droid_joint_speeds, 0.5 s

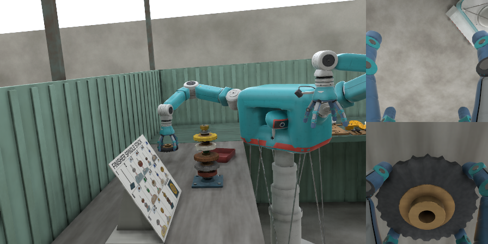R joints 56 99 -67 107 97 -72 -68, 383 -504 870, 1 0 -100, 0 100 0, 106, tips 0 -60 124, 60 0 124, 0 59 124, -59 0 124. L joints 126 103 -100 120 -62 99 -49, 330 395 1091, 0 0 -100, 0 -100 0, 126, tips 0 73 123, 73 0 123, 0 -73 123, -73 0 123. Torso joints 386. Base. Camera 1423 979 1324, -61 -78 -17, -78 62 -7

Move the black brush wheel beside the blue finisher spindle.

[0.21, -0.48, -0.02, 0.37, -0.28, -0.18, 0.88, 0.28, 0.000, 0.000, 0.000, 0.000, 0.000, 0.000, 0.000, 0.000, 0.000, 0.000, 0.000, 0.000, 0.00, 0.00, 0.00, 0.00, 0.00, 0.00, 0.00, 0.00, 0.000, 0.000, 0.000, 0.000, 0.000, 0.000, 0.000, 0.000, 0.000, 0.000, 0.000, 0.000, 0.000, 0.000, 0.000, 0.000]
